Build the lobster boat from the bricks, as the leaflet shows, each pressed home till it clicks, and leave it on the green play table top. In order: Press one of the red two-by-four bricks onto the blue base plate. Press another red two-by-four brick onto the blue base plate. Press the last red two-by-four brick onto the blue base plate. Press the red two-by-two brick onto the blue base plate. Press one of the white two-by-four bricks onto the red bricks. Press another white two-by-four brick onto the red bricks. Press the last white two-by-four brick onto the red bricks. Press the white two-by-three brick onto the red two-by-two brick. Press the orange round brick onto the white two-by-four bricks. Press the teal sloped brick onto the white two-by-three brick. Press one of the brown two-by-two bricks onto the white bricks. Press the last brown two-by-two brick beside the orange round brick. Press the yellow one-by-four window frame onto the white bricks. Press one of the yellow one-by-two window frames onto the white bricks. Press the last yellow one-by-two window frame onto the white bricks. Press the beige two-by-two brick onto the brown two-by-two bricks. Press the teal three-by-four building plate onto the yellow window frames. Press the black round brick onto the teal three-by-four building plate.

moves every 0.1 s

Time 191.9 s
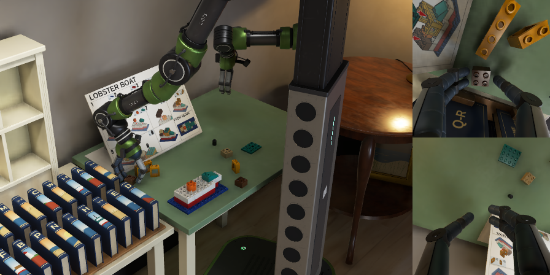C530 R518753779500600500475500403025t500478645i512521647m488521647e599684755 L436794689500600500591500458041t500529646i512472647m488471647e480682672

Lt500495500i500506500m500505500
Lt500495500i500506500m500505500
L501500499t500495500i500506500m500505500
Lt500498500i500503499m500505500
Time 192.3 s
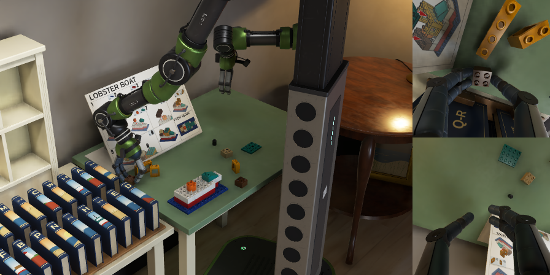C530 R518753779500600500475500403025t500478645i512521647m488521647e599684755 L435794689500600500591500458029t500524646i512479648m488477647e480682672

Lm500501500
Lt500495498i500505498m500503499
Lt500491497i500507498m500505498
Lt500490497i500508498m500506498
Li500509498
Lm500506498
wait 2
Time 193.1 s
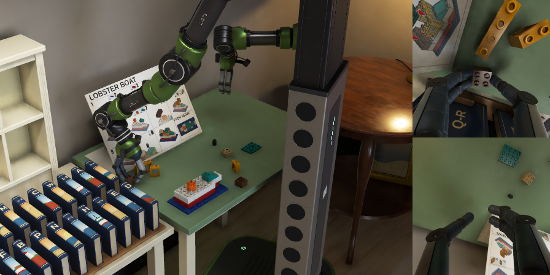C530 R518753779500600500475500403025t500478645i512521647m488521647e599684755 L436794689500600500591500458027t500523645i512479647m488478646e480682672

L501493500
L502485499
L507477497500501499500
L514473493500503498500
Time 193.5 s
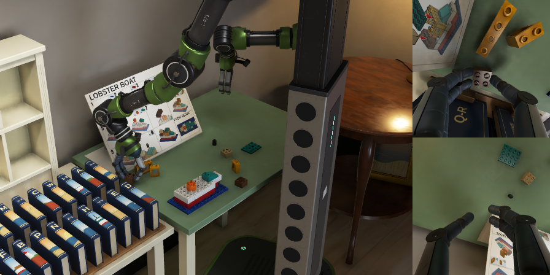C530 R518753779500600500475500403025t500478645i512521647m488521647e599684755 L436791689500600500591500458027t500523645i512479647m488478646e485684671

L526475486500506499500
L537480479500509500500
L547483470501511502500
L554483465502513504500
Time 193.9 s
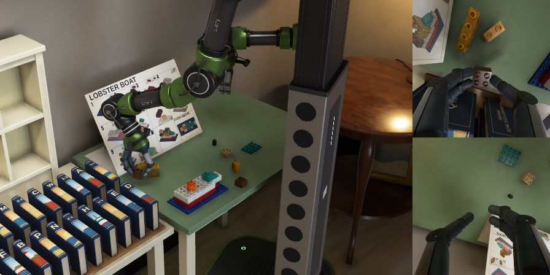C530 R518753779500600500475500403025t500478645i512521647m488521647e599684755 L445784684500600500587500451027t500523645i512479647m488478646e501689664

L558483461502514504500
L560482460502514504500
L559480461501514503500
L556479464501513503500
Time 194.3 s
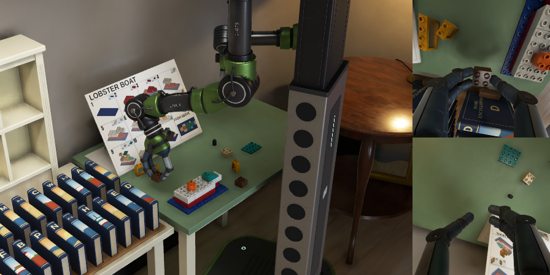C530 R519753779500600500475500403025t500478645i512521647m488521647e599684755 L462779672496600503579505439027t500523645i512479647m488478646e526690655

L549479469500510501500
L541482475499508500500
L530491482499505498500
L521501488
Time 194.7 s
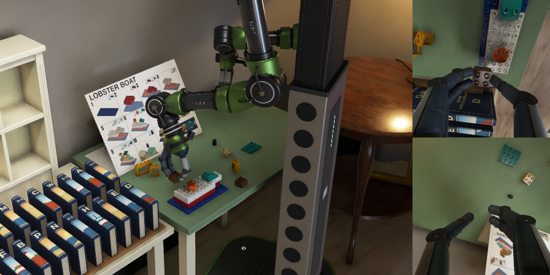C530 R519753779500600500475500403025t500478645i512521647m488521647e599684755 L476773664496600503573505432027t500523645i512479647m488478646e543687650

L512506493
L506506496499501499500
hold
hold
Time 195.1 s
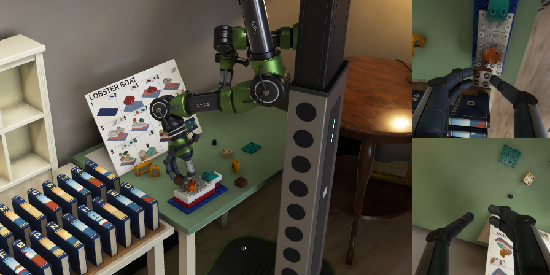C530 R519753779500600500475500403025t500478645i512521647m488521647e599684755 L479775662497600503572504431027t500523645i512479647m488478646e544686650

hold
L500500500
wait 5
L500500500
hold
hold
L499503500500498500500t500484494i500514495m500512496
L499506499501496499500t500474489i500522491m500520493
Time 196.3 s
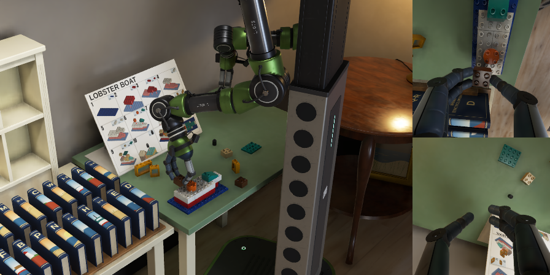C530 R519753779500600500475500403025t500478645i512521647m488521647e599684755 L479775662498600502572503431027t500523645i512479647m488478646e544686650

L499511499501496499500t500470486i500526489m500524491
L500514499t500471486
L500515501i500526489
L502513501500499500500
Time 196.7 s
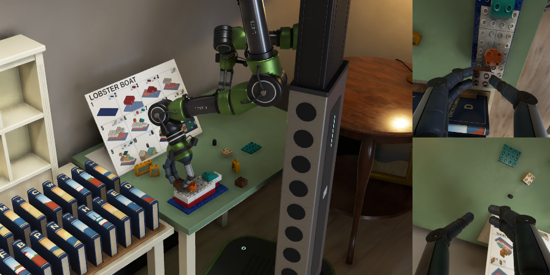C530 R519753779500600500475500403025t500478645i512521647m488521647e599684755 L479779662498600503575503434025t500521644i512479647m488479646e542687651

L502509501
L501506501
hold
hold
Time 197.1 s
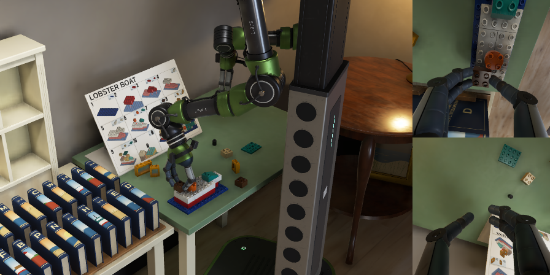C530 R519753779500600500475500403025t500478645i512521647m488521647e599684755 L479781662498600503575503434025t500521644i512479647m488479646e541687651

hold
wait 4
L502500499500501501500
hold
hold
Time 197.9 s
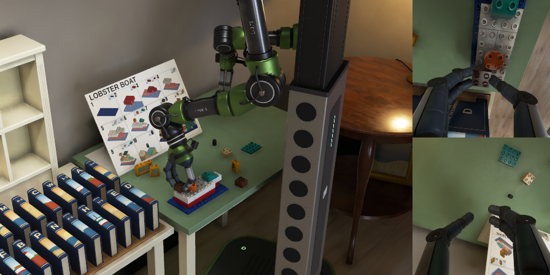C530 R519753779500600500475500403025t500478645i512521647m488521647e599684755 L479781662498600503575504434025t500521644i512479647m488479646e542687651

L502501500
L501502500
L501504500
L501505500
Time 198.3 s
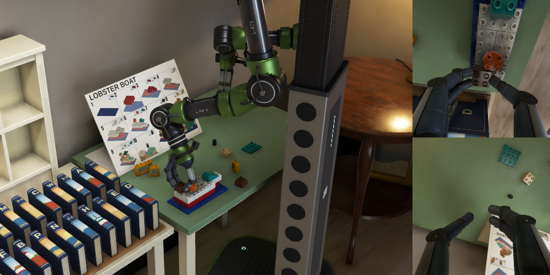C530 R519753779500600500475500403025t500478645i512521647m488521647e599684755 L479782662497600503574504433025t500521644i512479647m488479646e542687651

L501507500
L502509500
L502512499
L502511499
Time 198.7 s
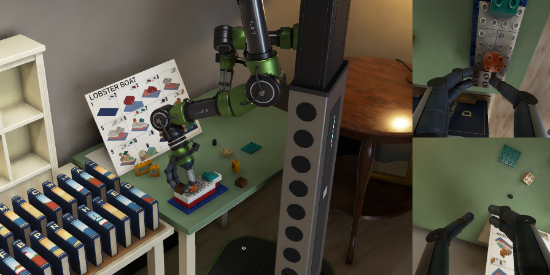C530 R519753779500600500475500403025t500478645i512521647m488521647e599684755 L479783662497600503574504433025t500521644i512479647m488478646e541687651

hold
hold
hold
L501502500
L500496500t500478491i500520493m500518494
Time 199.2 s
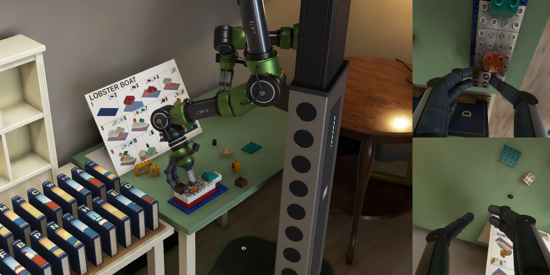C530 R519754779500600500475500403025t500478645i512521647m488521647e599684755 L479783662497600503574505433025t500521644i512479646m488478646e541687651

L500495500t500492497i500507498m500506498
Lt500501500i500499500m500499500
Lt500502500i500498500m500498500
Lt500502500i500497500m500497500
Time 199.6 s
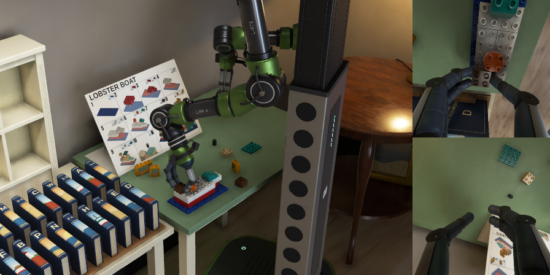C530 R518753779500600500475500403025t500478645i512521647m488521647e599684755 L479782662497600503574504433030t500523644i512477647m488476646e542687651

Lt500503500i500497500m500496500
Lt500507501i500493500m500495500
Lt500506501i500495500
hold
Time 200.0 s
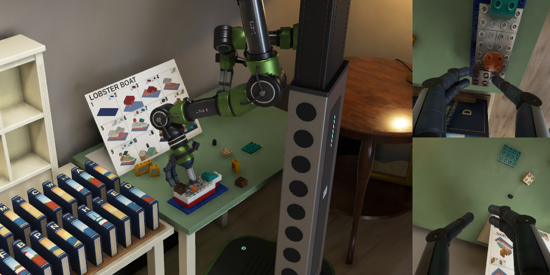C530 R519753779500600500475500403025t500478645i512521647m488521647e599684755 L479782662497600503574504433040t500529645i512471647m488472647e542687651

hold
Lm500499500
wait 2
L500486500
L500473500
L500473500
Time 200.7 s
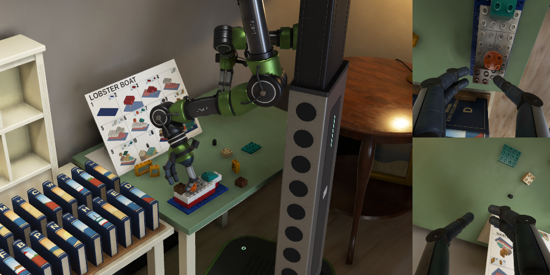C530 R519753779500600500475500403025t500478645i512521647m488521647e599684755 L479779662497600503574504433043t500530645i512471647m488470647e543687650

L501482500
hold
hold
hold
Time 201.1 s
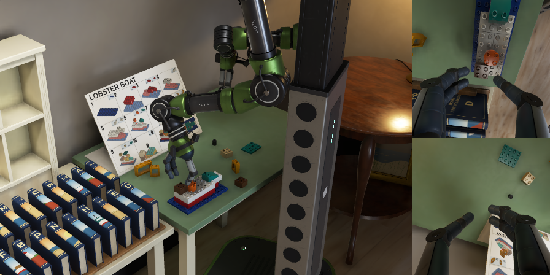C530 R519753779500600500475500403025t500478645i512521647m488521647e599684755 L479775662497600503574504433043t500530645i512471647m488470647e544686650

hold
Lt500501500
Lt500507502i500493501m500494502
Lt500521504i500479503m500479503
Lt500535502i500469502m500470502
Lt500535499i500463498m500463498
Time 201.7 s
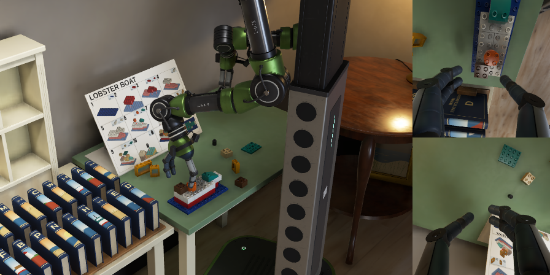C530 R519753779500600500475500403025t500478645i512521647m488521647e599684755 L479775662497600503574504433080t500550649i512452650m488452650e544686650

Lt500525497
Lt500513497
hold
hold
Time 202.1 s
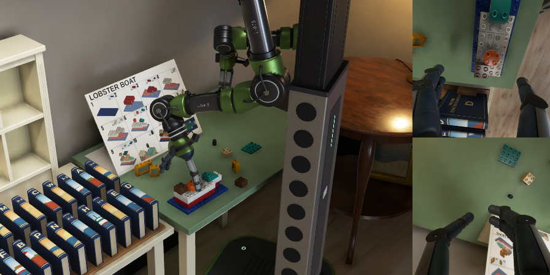C530 R519753779500600500475500403025t500478645i512521647m488521647e599684755 L479775662497600503574504433126t500575646i512427647m488427647e544686650

L510497505t500496500i500504500m500504500
L522494510500500501500t500488500i500511500m500511500
L538493518i500511500m500511500
L550494525500500502500t500490499i500510499m500510499
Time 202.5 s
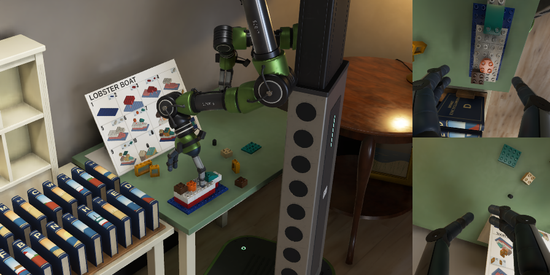C530 R518753779500600500475500403025t500478645i512521647m488521647e599684755 L486773666497600503574504433109t500564646i512438647m488438647e548685646

L558496530500500501500t500490499i500510499m500510499
L562498534501500499500t500489500i500511500m500511500
L563499535501501498500t500488500i500512500m500512500
L563500536501501497500t500488499i500512498m500512498
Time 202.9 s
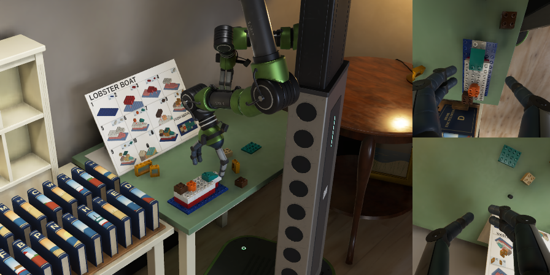C530 R519753779500600500475500403025t500478645i512521647m488521647e599684755 L504772677496600502574505433083t500551646i512451647m488451647e545681628

L561506532500500496500t500488495i500512494m500512494
R500500500 L559514527499498496500t500488488i500513487m500513487
L554526522498497496500t500487485i500512486m500512486
L547535517498495497500t500489489i500511490m500511490
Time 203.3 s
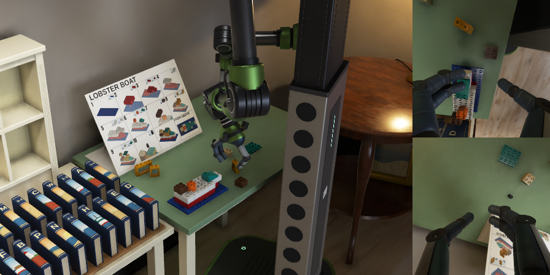C530 R519753779500600500475500403025t500478645i512521647m488521647e599684755 L522777685498600501575502434049t500534633i512468633m488468633e527682620

L535537512t500489494i500510495m500510495
L523534508t500490498i500510499m500510499
L513524505t500494500i500505500m500505500
L506514502t500498500i500501500m500501500
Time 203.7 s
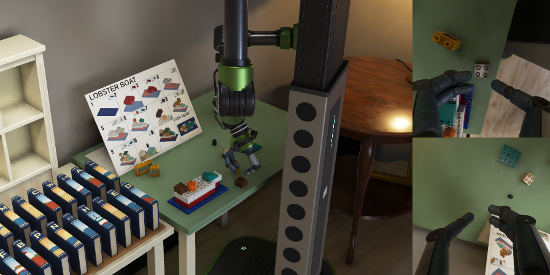C530 R519753779500600500475500403025t500478645i512521647m488521647e599684755 L529787688499600500577500436030t500524630i512477631m488477631e519685626

Lt500495498i500503499m500503499
Lt500499500i500501500m500501500
Lt500495498i500504499m500504499
Lt500500501i500501501m500501501
hold
Lt500502501i500499500m500499500
hold
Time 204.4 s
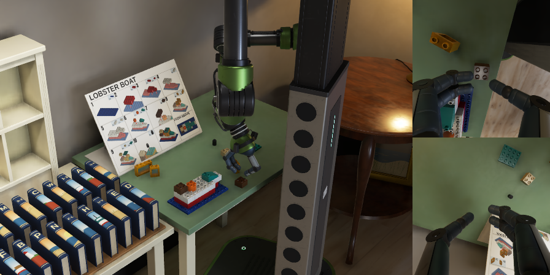C530 R519753779500600500475500403025t500478645i512521647m488521647e599684755 L529788688500600500577500436026t500522629i512479630m488479630e519685627

hold
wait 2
L500506500500499500500
L500512500
L500517500
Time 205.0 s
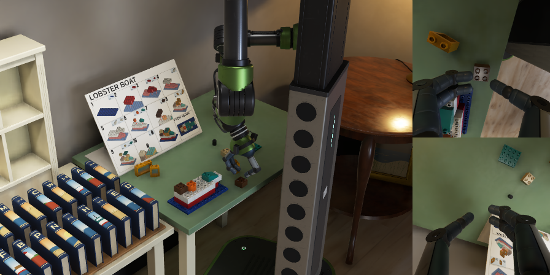C530 R519753779500600500475500403025t500478645i512521647m488521647e599684755 L529790688500600500578500437026t500522629i512479630m488479630e519686627

L500518500
L500515500
L500511500
hold
